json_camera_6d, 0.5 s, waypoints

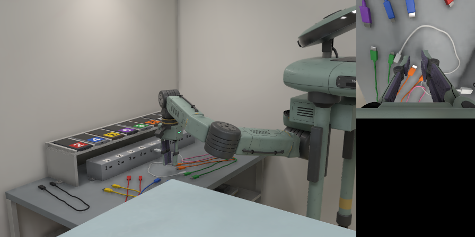R -28 164 1534, 2 97 23, -82 -12 56, 25. Base. Camera 570, -2 -97 -23
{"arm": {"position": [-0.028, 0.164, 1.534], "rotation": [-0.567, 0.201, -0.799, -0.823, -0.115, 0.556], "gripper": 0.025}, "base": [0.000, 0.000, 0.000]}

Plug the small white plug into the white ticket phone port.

{"arm": {"position": [-0.012, 0.154, 1.514], "rotation": [-0.766, 0.163, -0.621, -0.642, -0.173, 0.747], "gripper": 0.021}, "base": [0.000, 0.000, 0.000]}
